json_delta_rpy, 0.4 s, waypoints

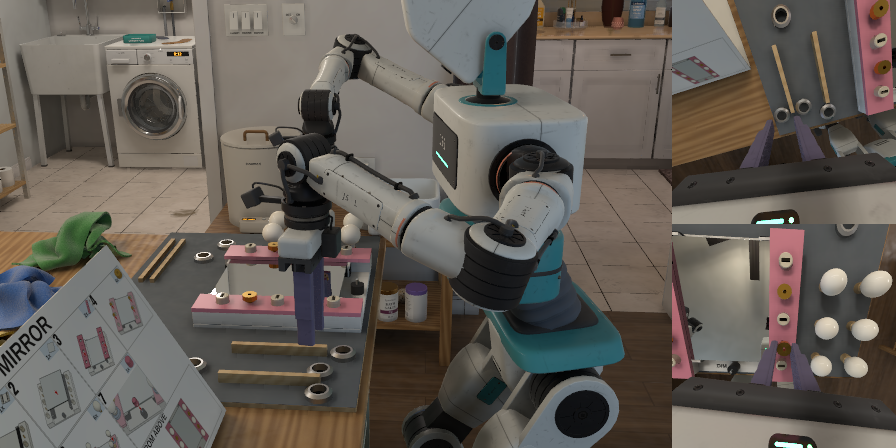R 362 -148 97, 0 -1 -100, -28 -96 1, 25. L 403 311 119, 0 0 -100, -32 -95 0, 38. Base. Camera 430 1302 651, -6 -94 -35, -100 7 -2

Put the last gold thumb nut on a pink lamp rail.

{"right": {"position": {"x": -1.9, "y": 2.4, "z": -14.3}, "rotation": {"roll": 0.2, "pitch": 0.1, "yaw": 0.0}, "grip": 0.13}, "left": {"position": {"x": 0.1, "y": -0.1, "z": 0.3}}}
